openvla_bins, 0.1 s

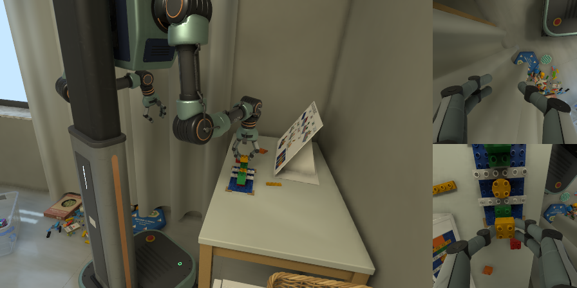R 123 54 1118, -4 86 51, -98 -13 15, 25, tips 0 -21 145, 12 22 146, -12 22 147. L -318 -141 1367, 10 74 67, -73 51 -46, 43, tips 0 31 145, 12 -30 147, -12 -30 147. Base. Camera 569, 6 -92 -40

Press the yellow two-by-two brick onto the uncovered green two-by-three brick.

128 128 128 128 128 128 22 128 128 128 128 128 128 128 128 128 128 128 128 128 128 128 88 128 128 128 128 128 128 128 128 128 128 128 128
